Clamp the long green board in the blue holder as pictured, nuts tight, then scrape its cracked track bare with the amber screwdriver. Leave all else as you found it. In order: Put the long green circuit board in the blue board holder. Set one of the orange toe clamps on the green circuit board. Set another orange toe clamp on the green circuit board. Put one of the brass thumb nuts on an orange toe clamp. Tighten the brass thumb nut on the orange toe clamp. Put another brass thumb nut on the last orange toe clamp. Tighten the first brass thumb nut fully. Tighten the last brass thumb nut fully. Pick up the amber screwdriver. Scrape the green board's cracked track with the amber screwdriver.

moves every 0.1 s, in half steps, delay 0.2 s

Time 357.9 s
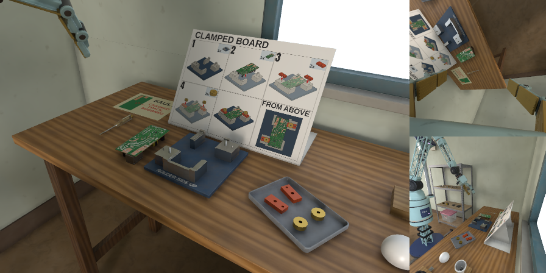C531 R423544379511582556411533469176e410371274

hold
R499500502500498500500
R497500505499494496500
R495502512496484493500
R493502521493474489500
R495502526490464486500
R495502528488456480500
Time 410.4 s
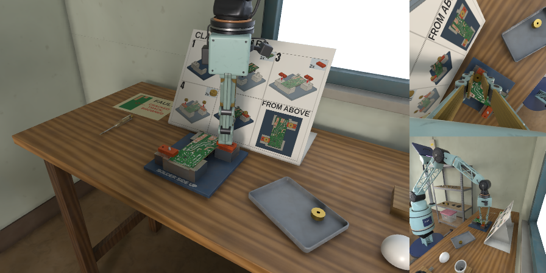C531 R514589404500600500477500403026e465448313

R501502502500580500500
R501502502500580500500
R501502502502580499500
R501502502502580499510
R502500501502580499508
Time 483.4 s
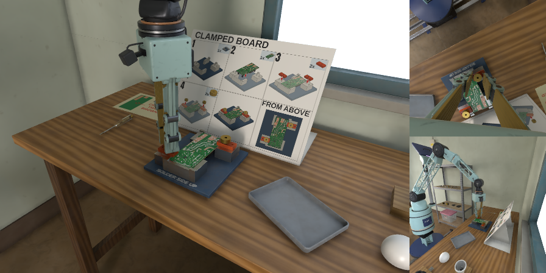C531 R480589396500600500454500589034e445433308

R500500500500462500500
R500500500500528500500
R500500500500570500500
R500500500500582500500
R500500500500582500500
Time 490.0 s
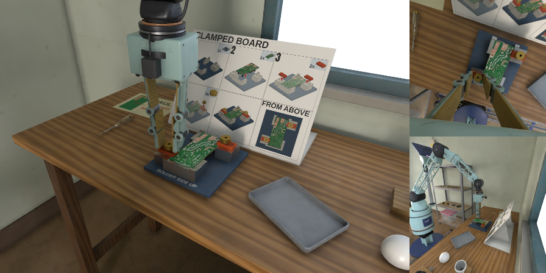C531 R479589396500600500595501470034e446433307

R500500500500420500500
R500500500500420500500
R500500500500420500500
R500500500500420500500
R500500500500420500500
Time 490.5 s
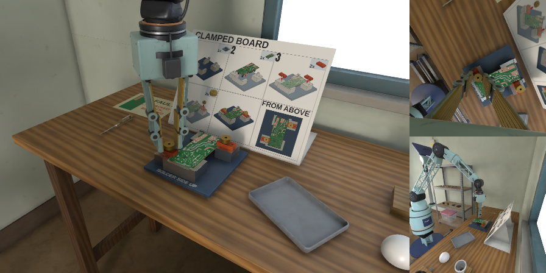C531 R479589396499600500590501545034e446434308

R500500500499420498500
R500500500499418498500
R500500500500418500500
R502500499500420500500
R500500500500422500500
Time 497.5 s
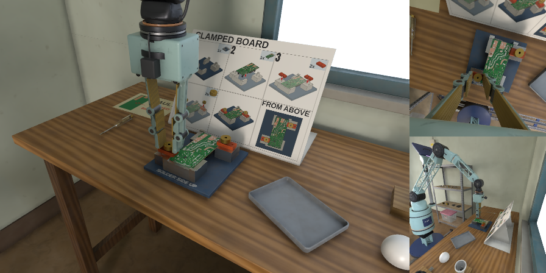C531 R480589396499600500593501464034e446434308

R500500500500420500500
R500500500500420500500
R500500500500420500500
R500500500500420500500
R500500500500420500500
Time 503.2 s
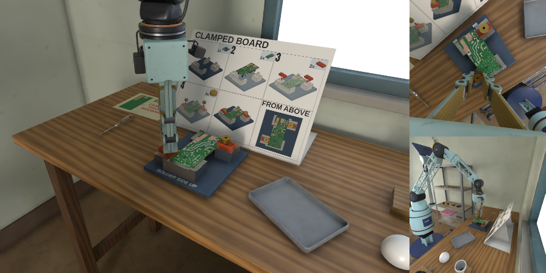C531 R480589396500600500516500401025e446434308

hold
hold
R500500500500532500500
R500500500500566500500
R500500500500582500500
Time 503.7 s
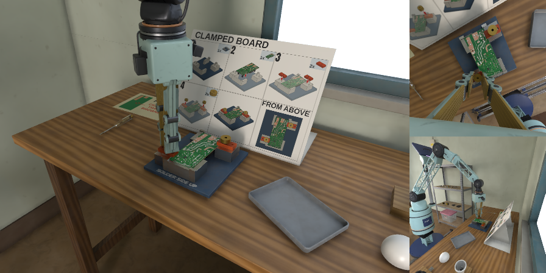C531 R480590396500600501539501408025e446434308

R500500500500584500500
R500500500500582500500
R500500500500582500500
R500500500500580500500
R500500500500572500500
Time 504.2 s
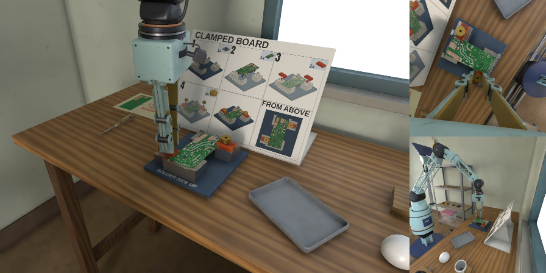C531 R480590396500600500470500405026e445434308

R500500500502542499500
hold
hold
R500500500500500500510
hold
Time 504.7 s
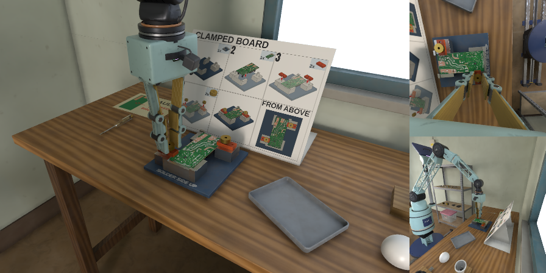C531 R480590396500600501429501429025e445434308

hold
R500500500
hold
R497484503500496500500
R494462508501488502497
R476450527499466502500
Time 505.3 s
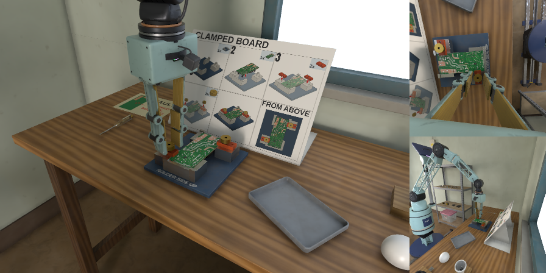C531 R480590396500600501429501429035e445433308

R455456554497440503500
R434470576493424504500
R426482585493418506500
R423496590494416510500
R421502590495416512500
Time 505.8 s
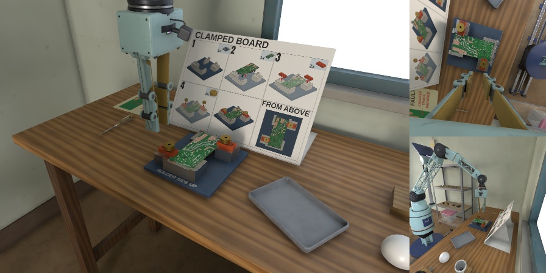C531 R471578406498600498463498407032e440435311

R422512592497416511500
R420520593499416513500
R421528590500416515500
R424538587500416516500
R434550576500422516500
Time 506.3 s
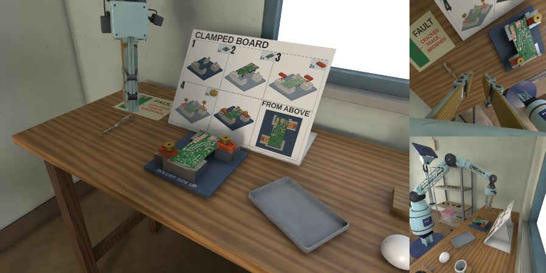C531 R449579430494599490540493409032e432454330

R448562560498432515500
R468562536499454511500
R486554516500480508500
R497532503503494503500
hold
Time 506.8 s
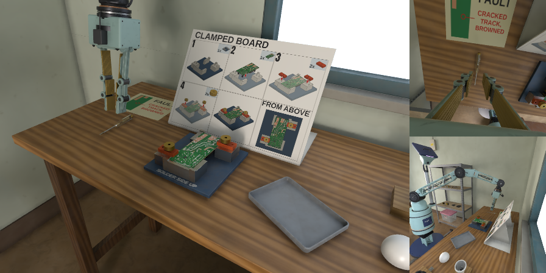C531 R434592447492598481588498453032e425482349

R498502499502500501500
R501500502
hold
hold
hold
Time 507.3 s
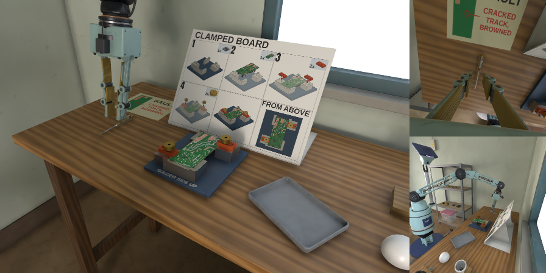C531 R433596448490598482589500455032e426484350

R502514501500506500494
R505528503500510500500
R505536503500508500500
R502530501
R502518501
hold
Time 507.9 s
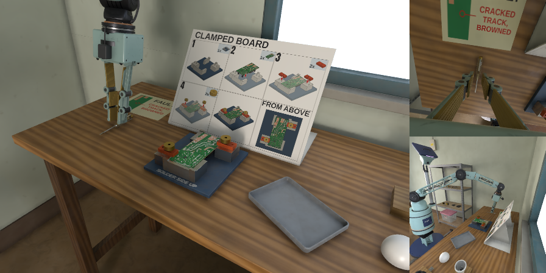C531 R434601448489598482587500451026e427486351

R500500500500502500490
R500500500500502500481
hold
hold
hold
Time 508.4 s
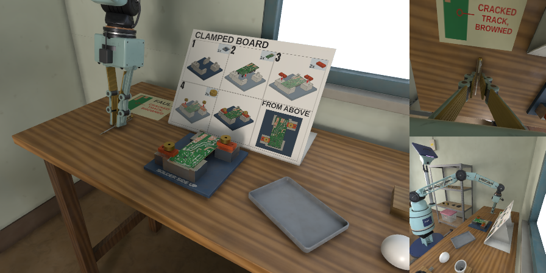C531 R434603448489598482586500450013e427487351

hold
R501478498500504494500
R507452494499512488500
R519420485497526474500
R534406474496540462500
R550402457495550452500
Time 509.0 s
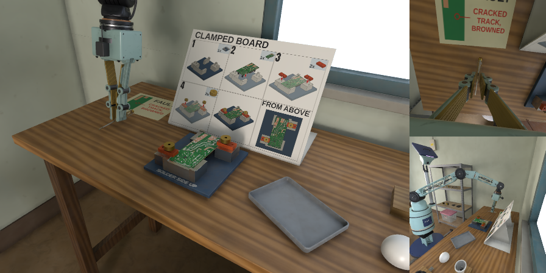C531 R436596447494598483582495444012e426484350

R568412444494554448500
R581426434495556445500
R588436428497556445500
R591450425499554442500
R597460422498554440500
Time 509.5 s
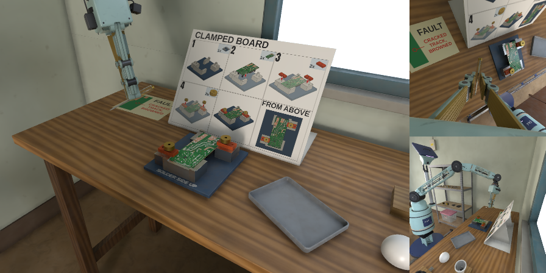C531 R453573434525594478538469413012e420465340

R596468420502550439500
R598476419504548439500
R600484417505544436500
R598494419507540436500
R591508425507534436500
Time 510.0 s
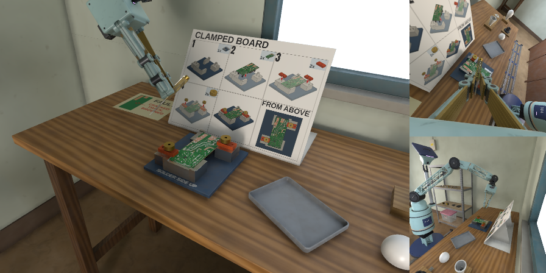C531 R480564413555575463476472407012e420457335

R581524434506528440500
R554538456502518456500
R527546476499508473500
R510546491498502486500
R503540497
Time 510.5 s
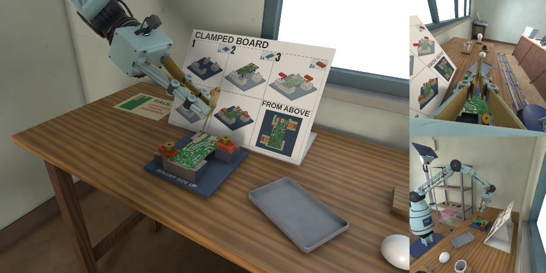C531 R500569397574548452446498416012e424463339

R500524500
hold
hold
hold
hold
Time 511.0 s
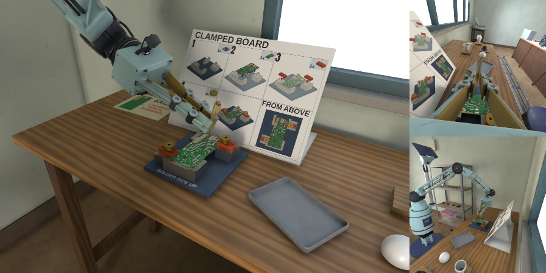C531 R501576396575544451446500416012e424470343

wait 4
R498508501
R497518503
R495520505
R493514506
R489506507
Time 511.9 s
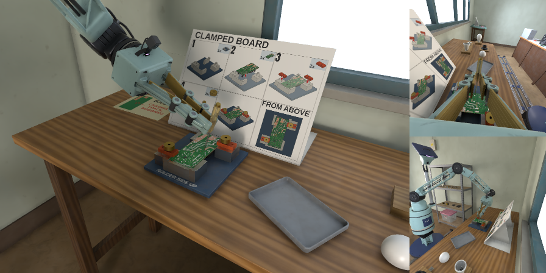C531 R501578396575545451446500416012e424470343

R488506508
R486506510
R488506509
hold
R498506501
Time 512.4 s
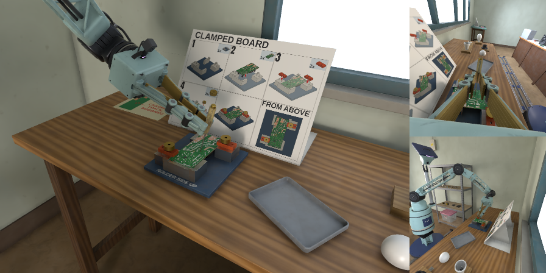C531 R498579398576544451446500416012e422472344

hold
hold
R499500502
R499494502
R507492496
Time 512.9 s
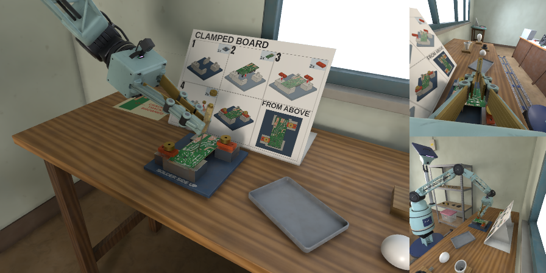C531 R497579399576544451446500416012e422473345

R517494487
R521500486
R516504489
R503508497
R495510504
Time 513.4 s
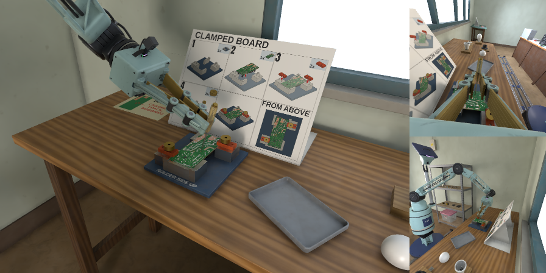C531 R500578397575544451446500416012e424471343

R489508507
R488506508
R486506510
R486504510
R491500507
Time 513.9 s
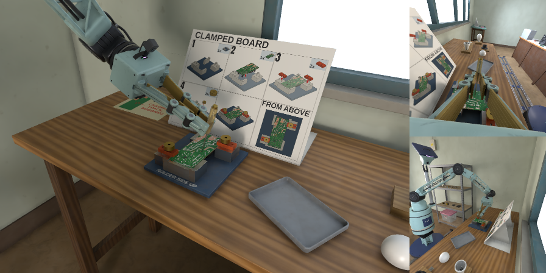C531 R499579397576544451446500416012e423472344

R497494503
R507492496
R516494489
R519500486
R516504489
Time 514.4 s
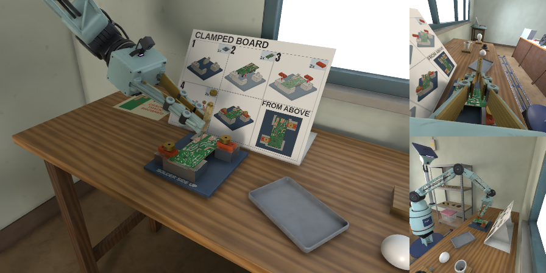C531 R497578399575544451446500416012e422472344

R505508496
R495510504
R489508507
R488506508
R486506510
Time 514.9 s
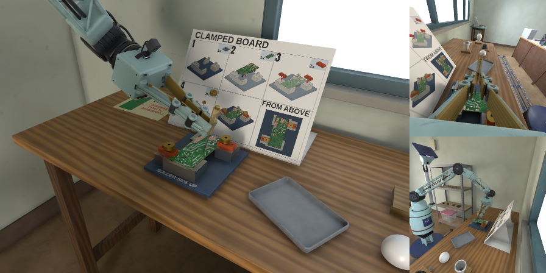C531 R500579397575544451446500416012e424471344

R486504510
R489500507
R497494503
R507492496
R518494489
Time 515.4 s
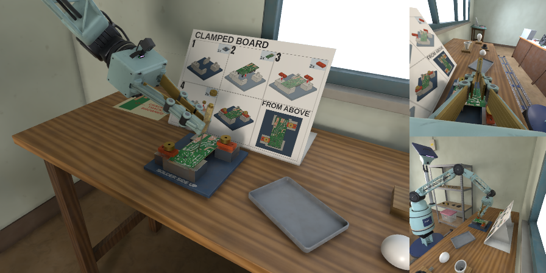C531 R497579399575544451446500416012e422473345

R519500486
R514504490
R503508497
R497510503
R489508507
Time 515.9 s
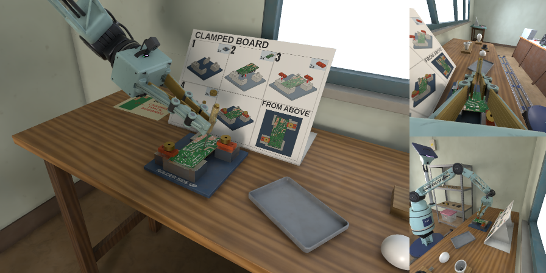C531 R500578397575545451446500416012e424471343

R488506508
R486506508
R488504509
R489500507
R497494503
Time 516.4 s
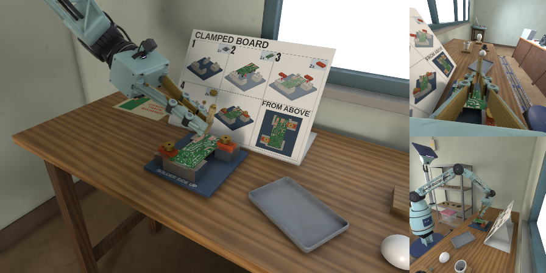C531 R498579398576544451446500416012e423472344

R507492496
R516494489
R519500486
R516504489
R505508496
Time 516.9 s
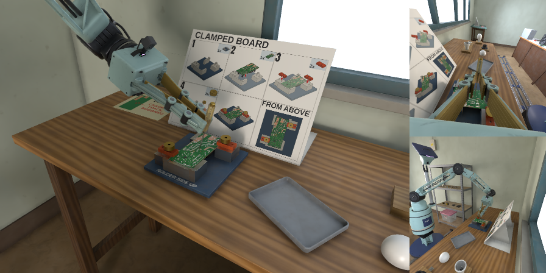C531 R498578398575544451446500416012e423471344

R495510504
R489508507
R488506508
R486506510
R486504510
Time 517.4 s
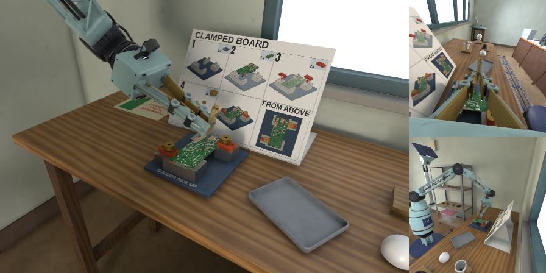C531 R499579397575544451446500416012e423472344

R489500507
R497494503
R507492496
R518494489
R519500486
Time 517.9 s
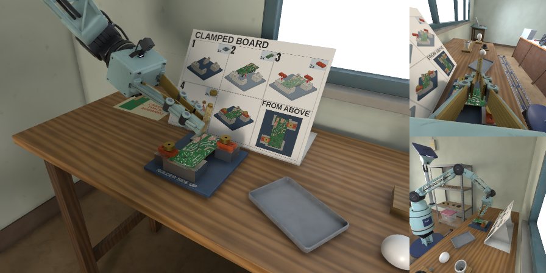C531 R497578399575544451446500416012e422472345

R514504490
R503508497
R497510503
R489508507
R488506508
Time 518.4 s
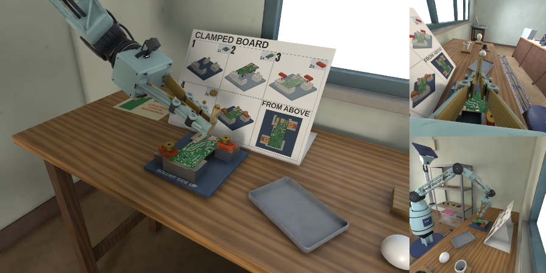C531 R500579397575545451446500416012e424471343

R486506510
R486504510
R489500507
R496494501
R507492496
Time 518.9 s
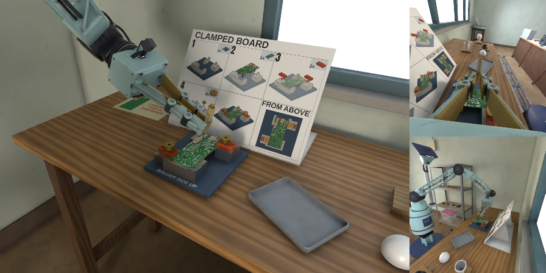C531 R497579399575544451446500416012e422473345

R516494489
R519500486
R516504489
R505508496
R497510503
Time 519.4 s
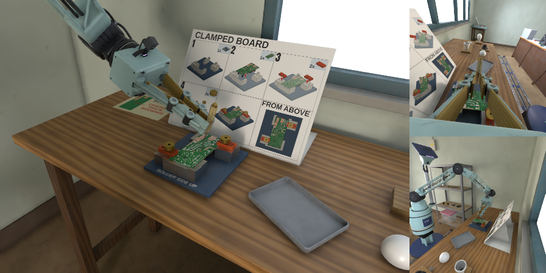C531 R499578397575544451446500416012e423471343

R489506507
R486506510
R486506510
R488504509
R491500507
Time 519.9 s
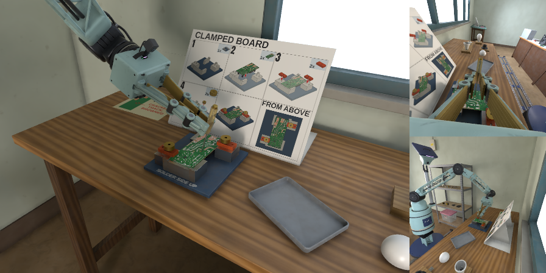C531 R499579398575544451446500416012e423472344

R495494504
R507488494
R516486489
R521490486
R516492489
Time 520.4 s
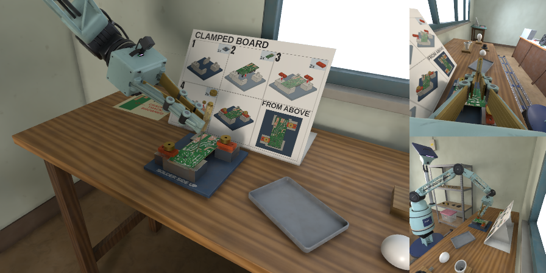C531 R497578399575544451446500416012e422472344

R509496493
hold
R500500500
hold
hold
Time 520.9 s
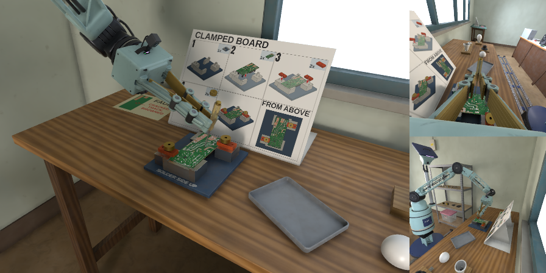C531 R501576396575545451446500416012e424469342

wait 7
R498478501501500502500
R491456507498498509500
R464448528495490528500
R438460552492482548500
R413480569489474559500
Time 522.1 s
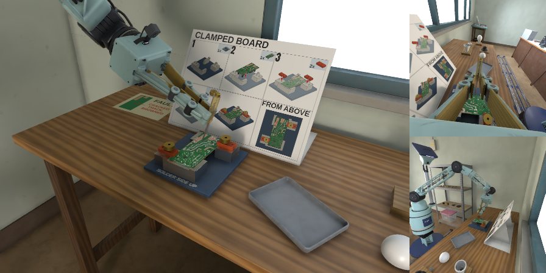C531 R499570397574548452447496415012e424466341

R406500580487466566500
R402516583487460566500
R402524581489456565500
R404532580493452564500
R404538580497448563500
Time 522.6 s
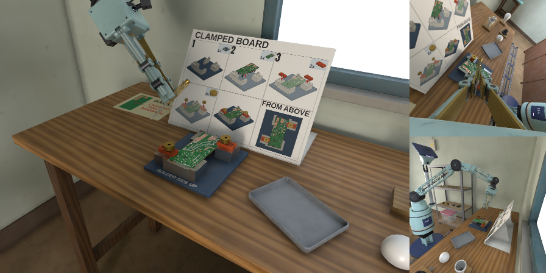C531 R475568417552577462486463408012e420462338

R407548577500444562500
R409554575502444562500
R412564574504442561500
R419574568508444558500
R434582555510448553500
